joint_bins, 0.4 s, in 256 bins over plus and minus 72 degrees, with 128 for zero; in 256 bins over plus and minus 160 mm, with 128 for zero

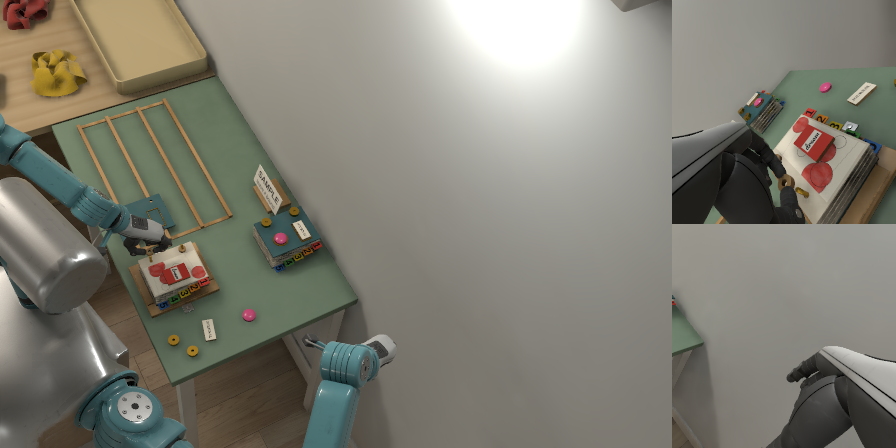R joints 74 83 -51 115 -107 77 -144, 468 -413 334, 0 0 -100, 100 -9 0, 72, tips 15 -12 123, 16 106 124, 6 44 74. L joints 77 62 -107 130 27 -48 62, 392 188 93, 0 0 -100, -87 50 0, 5, tips 18 -32 106, 18 -60 107, 7 -44 69. Torso joints 332. Base. Camera -103 -664 1665, 47 33 -82, 70 -70 12

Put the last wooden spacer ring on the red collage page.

128 128 128 128 128 128 128 190 128 128 128 128 128 128 128 128 128 124 126 128 125 124 130 130 8 128 128 128 128 128 128 128 128 128 128 128 128 128
